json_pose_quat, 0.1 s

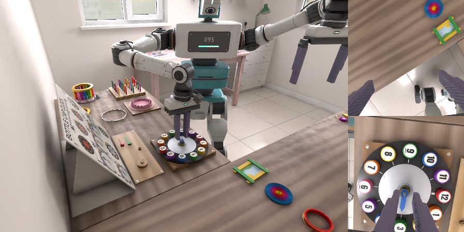R 504 -142 72, 0 0 -100, 45 -90 0, 26. L 521 301 316, 0 0 -100, 9 -100 0, 128. Base. Camera 1171 -182 537, -87 1 -49, 1 100 1
{"right": {"position": [0.504, -0.142, 0.072], "rotation": [0.002, 0.973, 0.229, 0.000], "gripper": 0.026}, "left": {"position": [0.521, 0.301, 0.316], "rotation": [0.000, -0.999, -0.044, 0.001], "gripper": 0.128}, "base": [0.000, 0.000, 0.000]}

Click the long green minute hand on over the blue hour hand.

{"right": {"position": [0.500, -0.177, 0.098], "rotation": [0.002, 0.972, 0.233, 0.000]}, "left": {"position": [0.520, 0.301, 0.316]}}
